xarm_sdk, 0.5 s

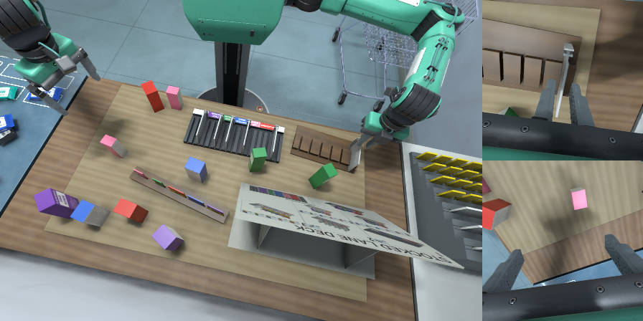R 515 -364 253, -1 0 -100, 92 -38 -1, 110. L 526 450 112, 0 0 -100, 28 96 0, 19. Base. Camera 876 19 728, -39 5 -92, -3 100 7
right.set_servo_cartesian([514.8, -364.1, 253.4, -179.7, 0.1, 67.5])
right.set_gripper_position(850)
left.set_servo_cartesian([526.4, 449.9, 111.7, 179.9, 0.1, 164.0])
left.set_gripper_position(149)
base.move(0.0, 0.0, 0.0)

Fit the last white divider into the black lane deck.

right.set_servo_cartesian([514.7, -364.0, 253.4, -179.7, 0.1, 67.5])
left.set_servo_cartesian([527.1, 450.9, 91.2, 180.0, 0.0, 164.0])
